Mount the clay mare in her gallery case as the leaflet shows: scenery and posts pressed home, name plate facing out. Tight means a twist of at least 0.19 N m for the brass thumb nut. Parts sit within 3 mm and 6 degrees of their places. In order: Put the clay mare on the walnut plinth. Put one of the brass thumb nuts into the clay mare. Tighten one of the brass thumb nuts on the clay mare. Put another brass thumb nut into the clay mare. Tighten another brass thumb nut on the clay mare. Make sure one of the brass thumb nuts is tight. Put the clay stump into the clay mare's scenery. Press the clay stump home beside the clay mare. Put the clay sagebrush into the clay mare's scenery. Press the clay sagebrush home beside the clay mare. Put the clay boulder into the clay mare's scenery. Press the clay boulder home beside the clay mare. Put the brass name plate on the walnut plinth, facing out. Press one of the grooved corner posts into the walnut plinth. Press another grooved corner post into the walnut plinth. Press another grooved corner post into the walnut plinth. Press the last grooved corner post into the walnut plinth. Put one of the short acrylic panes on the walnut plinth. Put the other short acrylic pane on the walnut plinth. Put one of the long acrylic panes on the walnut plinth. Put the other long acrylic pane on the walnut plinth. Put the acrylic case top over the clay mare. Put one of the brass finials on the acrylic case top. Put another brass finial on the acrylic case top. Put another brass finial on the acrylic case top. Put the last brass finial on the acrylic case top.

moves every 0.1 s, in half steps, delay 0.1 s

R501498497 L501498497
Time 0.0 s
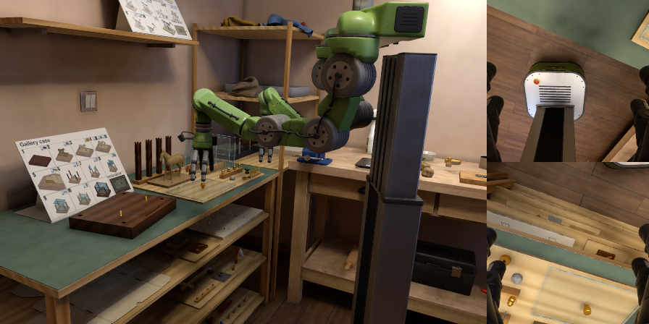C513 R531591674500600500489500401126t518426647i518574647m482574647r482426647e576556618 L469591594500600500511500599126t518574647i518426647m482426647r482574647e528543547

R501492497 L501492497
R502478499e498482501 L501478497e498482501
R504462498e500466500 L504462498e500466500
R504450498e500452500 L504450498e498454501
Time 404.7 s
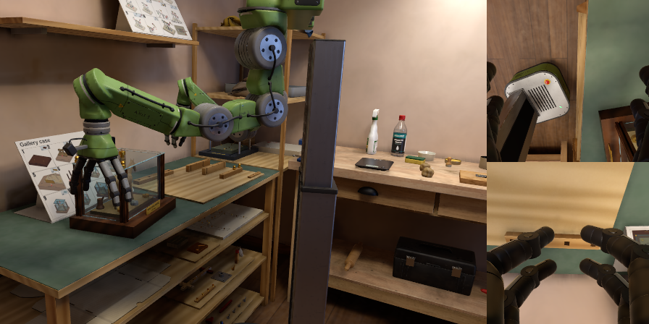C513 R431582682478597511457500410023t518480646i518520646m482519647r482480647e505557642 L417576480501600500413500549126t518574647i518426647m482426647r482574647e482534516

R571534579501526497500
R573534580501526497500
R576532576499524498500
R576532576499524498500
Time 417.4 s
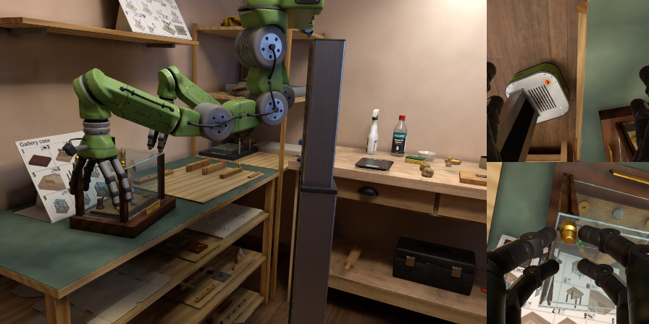C513 R424571609479598500500500400019t518482647i518517646m482517646r482483646e503547626 L417576480501600500413500549126t518574647i518426647m482426647r482574647e482534516

R503484501t500498500i500502500m500502500r500498500
R503468505
R503466523i500502501m500502500r500498500
R501472547
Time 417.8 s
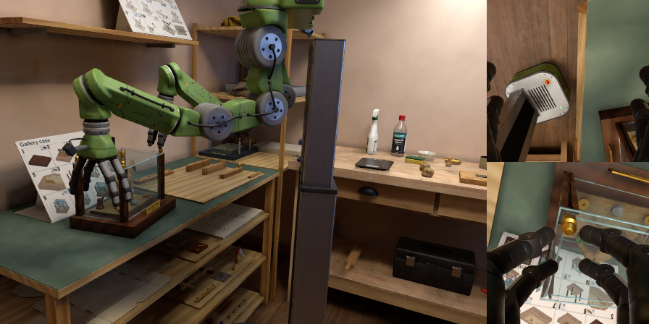C513 R424567609479598500500500400022t518481647i518519646m482519647r482482646e503545626 L417576480501600500413500549126t518574647i518426647m482426647r482574647e482534516

R498480577
R499484601500502500500
R503490613500506500500
R506494615500512500500
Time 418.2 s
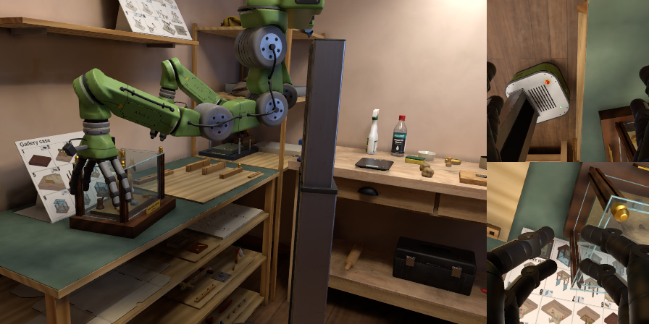C513 R423563629479598500498499400023t518480647i518520647m482519647r482481646e503541631 L417576480501600500413500549126t518574647i518426647m482426647r482574647e482534516

R513500616503516501500
R517504615503518501500
R523508614504518503500
R529512611504520503500
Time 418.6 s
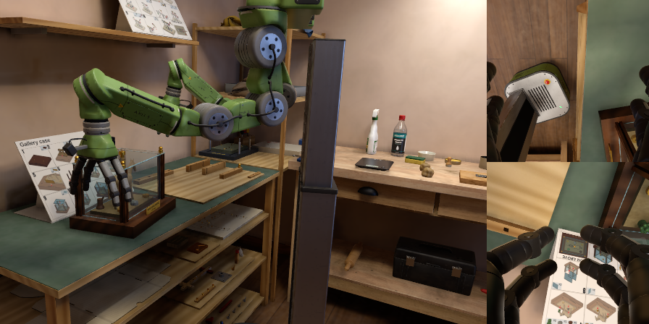C513 R426564653478598502486499401023t518480647i518520647m482519647r482481646e504542636 L417576480501600500413500549126t518574647i518426647m482426647r482574647e482534516

R538518608504522503500
R544524606504522503500
R550528600505524502500
R554530596504524500500
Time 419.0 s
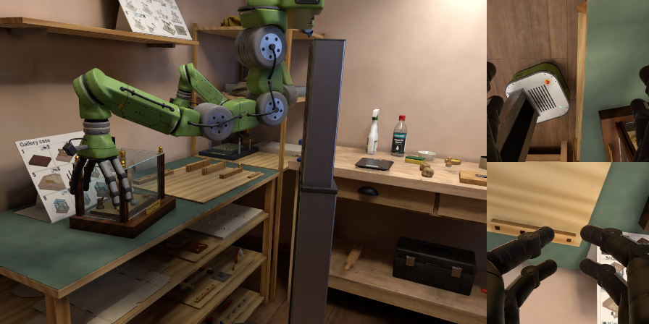C513 R433568673477597507473500404023t518480647i518520647m482519647r482481646e507545639 L417576480501600500413500549126t518574647i518426647m482426647r482574647e482534516

R561534590504524500500
R564538589503526501500
R565538586503526501500
R567540585503526501500
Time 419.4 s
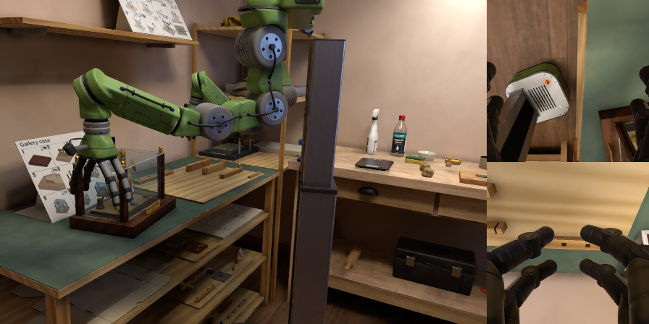C513 R445575692478597512456501410023t518480647i518520647m482519647r482481646e511550641 L417576480500600500413500549126t518574647i518426647m482426647r482574647e482534516

R570542581502524499500
R571544579501524497500
R572542578501524497500
R572544578499526498500
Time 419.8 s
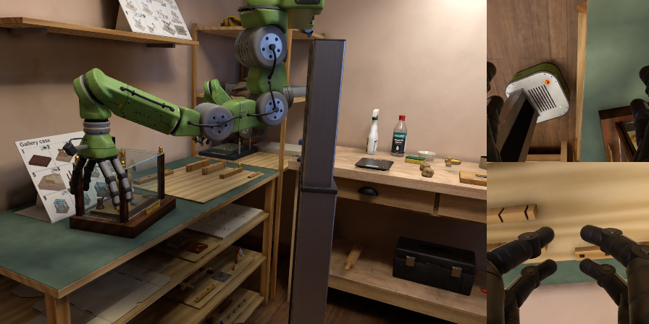C513 R458584709481597515441501419023t518480647i518520647m482519647r482481646e514553644 L417576480500600500413500549126t518574647i518426647m482426647r482574647e482534516

R572544578499524498500
R572546578499524498500
R572546578499522498500
R572546578499522498500
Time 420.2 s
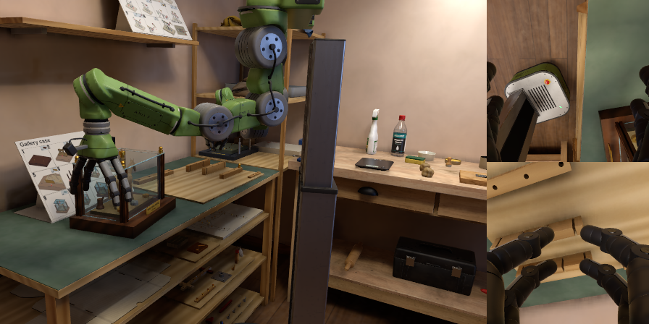C513 R473594726485597517428501430023t518480647i518520647m482519647r482481646e515555649 L417576480500600500413500549126t518574647i518426647m482426647r482574647e482534516

R571546576499520498500
R571546576499520498500
R569546575500518500500
R565544573500516500500
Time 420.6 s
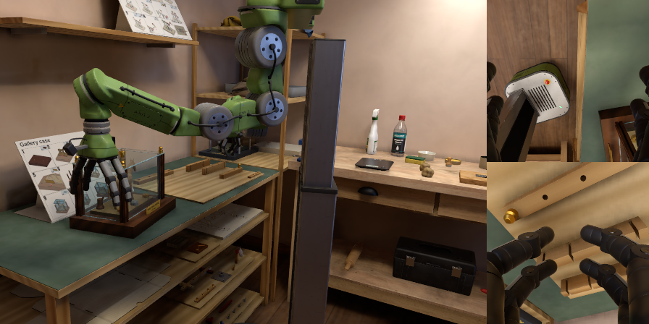C513 R488604743488598517419500441023t518480647i518520647m482519647r482481646e516556658 L417576480501600500413500549126t518574647i518426647m482426647r482574647e482534516

R555536560500512500500
R544528547502508499500
R529518530
R518510518502502499500
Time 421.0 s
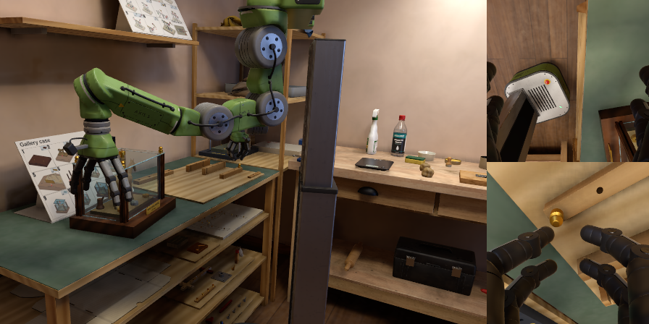C513 R498611755489598517415499448023t518480647i518520647m482519647r482481646e518554667 L418576480500600500413500549126t518574647i518426647m482426647r482574647e482534516

R508504507
hold
hold
hold
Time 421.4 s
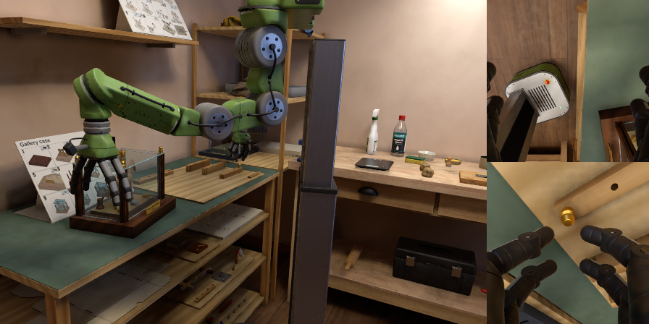C513 R500612756489598517415500448023t518480647i518520647m482519647r482481646e518553670 L417576480501600500413500549126t518574647i518426647m482426647r482574647e482534516

hold
hold
R501498497
hold
R501498497
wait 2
R501514497e500516500
